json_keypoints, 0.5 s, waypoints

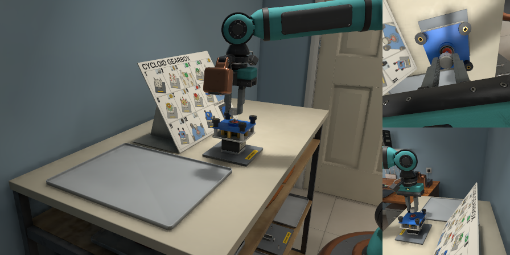R 504 308 143, 0 0 -100, -98 -19 0, 25. Base. Camera -6 1088 399, 62 -72 -32, -76 -65 0
{"arm": {"points": [504.0, 308.4, 262.6, 526.8, 312.3, 142.7, 482.1, 303.7, 142.5]}, "base": [0.0, 0.0, 0.000]}

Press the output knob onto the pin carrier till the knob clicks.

{"arm": {"points": [502.2, 305.1, 256.7, 512.6, 306.7, 136.7, 492.9, 303.1, 136.6]}}
